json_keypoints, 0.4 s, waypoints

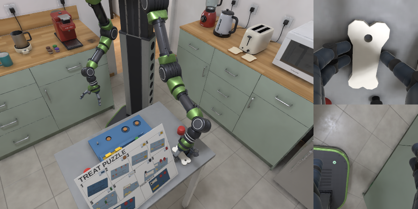R 278 -204 721, 32 -22 -92, 21 -93 29, 126, tips 0 -75 146, 12 74 147, -12 74 147. L 500 616 867, 0 0 -100, 83 -56 0, 43, tips 0 30 145, 12 -30 147, -12 -30 147. Base. Camera 1088 693 1826, -65 -27 -71, -43 90 4
{"right": {"points": [239.2, -178.5, 831.5, 262.2, -136.3, 699.4, 293.1, -272.6, 742.1], "thumb": [0.0, -74.9, 145.6], "index": [11.5, 73.7, 146.7], "middle": [-11.5, 73.7, 146.7]}, "left": {"points": [500.0, 616.3, 986.9, 525.9, 598.5, 866.9, 474.2, 633.7, 866.9], "thumb": [0.0, 29.5, 145.4], "index": [11.5, -30.0, 146.7], "middle": [-11.5, -30.2, 146.8]}, "base": [0.0, 0.0, 0.000]}

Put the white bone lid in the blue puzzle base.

{"right": {"points": [239.5, -178.4, 831.4, 262.3, -136.1, 699.4, 293.4, -272.4, 741.9], "thumb": [0.0, -74.8, 145.6], "index": [11.5, 73.6, 146.8], "middle": [-11.5, 73.6, 146.8]}, "left": {"points": [499.7, 615.7, 983.1, 516.5, 604.1, 863.2, 483.5, 626.5, 863.0], "thumb": [0.0, 9.3, 139.0], "index": [11.5, -11.4, 141.7], "middle": [-11.5, -12.0, 141.7]}, "base": [0.0, -0.1, 0.000]}
